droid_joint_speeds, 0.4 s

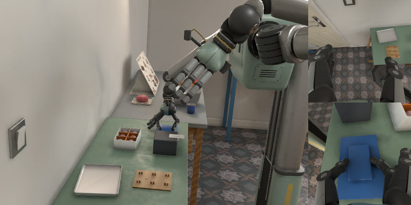R joints 19 69 -58 64 -54 41 81, 342 -451 26, 7 70 -71, 99 -11 -1, 49, tips 0 -35 144, 23 97 134, 0 32 146, -23 95 136. L joints 68 121 -40 142 -64 14 -157, 379 436 495, 60 -5 -80, -22 -97 -11, 126, tips 0 76 145, 23 -74 147, 0 -74 147, -23 -74 147. Torso joints 930. Base. Camera 492 1367 754, -4 -95 -31, -100 3 5

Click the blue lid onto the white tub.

[-0.15, 0.30, 0.26, 0.50, 0.05, -0.07, 0.31, 0.73, 0.000, 0.008, -0.004, 0.000, -0.013, 0.011, 0.000, -0.009, -0.006, 0.000, -0.012, 0.009, 0.00, 0.00, -0.01, 0.00, 0.00, 0.00, 0.00, 0.00, 0.000, 0.000, 0.000, 0.000, 0.000, 0.000, 0.000, 0.000, 0.000, 0.000, 0.000, 0.000, 0.000, 0.000, 0.000, 0.000]
